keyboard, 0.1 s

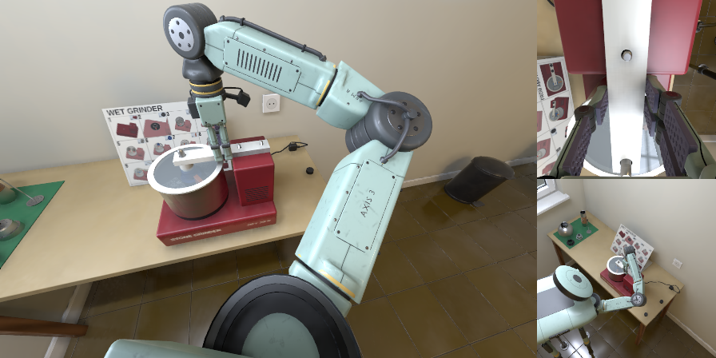R -124 297 389, 1 100 1, 22 0 -97, 39. Base. Head 8 47. Camera 1346, 0 73 68, 100 0 0

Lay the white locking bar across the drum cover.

> z13
